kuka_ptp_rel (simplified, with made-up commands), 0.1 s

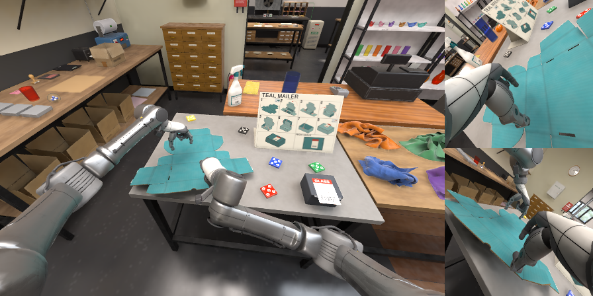R joints 33 16 -62 115 -8 -76 54, 558 88 118, 31 15 -94, 85 41 34, 19, tips 16 26 122, 17 76 124, 7 47 81, -11 43 72. L joints 49 37 -34 73 72 -66 -28, 770 236 93, 0 0 -100, -59 81 0, 53, tips 11 -4 134, 16 -98 136, 7 -47 80, -11 -44 71. Torso joints 809. Base. Head 3 42. Camera 140 6 663, 73 4 -68, 5 -100 0

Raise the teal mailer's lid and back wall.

R: PTP_REL {A1 0.49, A2 0.61, A3 -0.33, A4 -0.19, A5 0.69, A6 1.11, A7 -0.97}
R: GRIP(20.4)
R: SET_thumb({thumb_x -0.7, thumb_y -2.5, thumb_z 0.1})
R: SET_index({index_x 0.1, index_y 1.9, index_z 0.1})
L: PTP_REL {A1 -0.38, A2 0.38, A3 0.16, A4 0.54, A5 -0.65, A6 0.13, A7 1.66}
L: GRIP(53.0)
L: SET_thumb({thumb_x -0.1, thumb_y -1.2, thumb_z 0.0})
L: SET_index({index_x 0.0, index_y 1.3, index_z 0.0})
